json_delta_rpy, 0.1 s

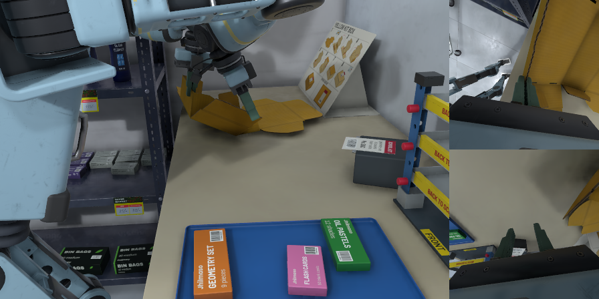R 493 -73 150, 35 -17 -92, 45 89 0, 40. L 490 215 141, -18 7 -98, 91 -36 -19, 3. Base. Camera -72 -806 454, 50 77 -40, 82 -56 -5

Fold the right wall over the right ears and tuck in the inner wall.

{"left": {"position": {"x": -0.5, "y": -0.8, "z": -0.2}, "rotation": {"roll": 0.2, "pitch": 0.1, "yaw": 0.0}, "grip": 0.00}}
